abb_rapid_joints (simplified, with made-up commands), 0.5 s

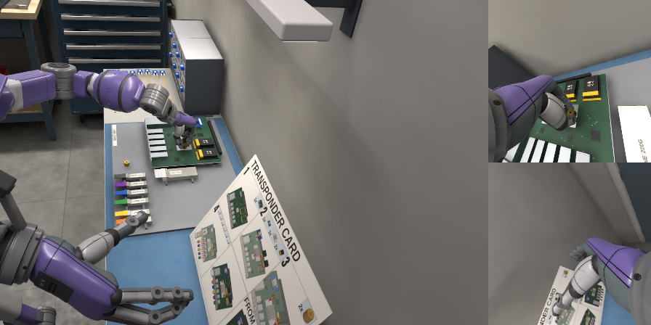R joints 38 75 41 139 -114 95 -42, 421 -356 414, 86 43 -27, 35 -89 -30, 96, tips 15 -12 123, 21 106 124, 4 106 125, -13 107 122. L joints 84 62 -62 98 42 -77 67, 568 367 55, -1 0 -100, -85 -52 0, 1, tips 14 -35 123, 18 -58 124, 6 -44 72, -10 -40 64. Torso joints 439. Base. Camera 397 -669 815, 28 74 -61, 96 -26 11
T_ROB_R: MoveAbsJ [38.3,74.8,40.9,138.8,-114.5,95.1,-42.4], v10, fine, tool0;
T_ROB_R: g_MoveTo 96.0;
T_ROB_R: Set_thumb [14.9,-12.0,123.1];
T_ROB_R: Set_index [21.1,105.7,124.2];
T_ROB_R: Set_middle [3.9,106.3,125.3];
T_ROB_R: Set_ring [-12.5,106.7,121.6];
T_ROB_L: MoveAbsJ [84.0,62.0,-62.0,98.2,42.5,-76.6,67.2], v10, fine, tool0;
T_ROB_L: g_MoveTo 0.9;
T_ROB_L: Set_thumb [14.4,-35.2,123.0];
T_ROB_L: Set_index [17.9,-58.4,124.4];
T_ROB_L: Set_middle [6.3,-43.8,72.1];
T_ROB_L: Set_ring [-10.1,-40.3,63.9];
Set_torso [439.0];
Set_base [0.0,0.0,0.0];

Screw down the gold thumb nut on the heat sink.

T_ROB_R: MoveAbsJ [38.4,75.0,40.9,138.8,-114.4,95.1,-42.3], v10, fine, tool0;
T_ROB_L: MoveAbsJ [86.9,67.7,-64.8,85.5,85.3,-51.4,-9.1], v150, fine, tool0;
T_ROB_L: g_MoveTo 0.0;
T_ROB_L: Set_thumb [20.4,-64.2,110.6];
T_ROB_L: Set_index [20.8,-31.0,111.0];
T_ROB_L: Set_middle [6.4,-43.9,66.1];
T_ROB_L: Set_ring [-10.0,-41.3,58.0];
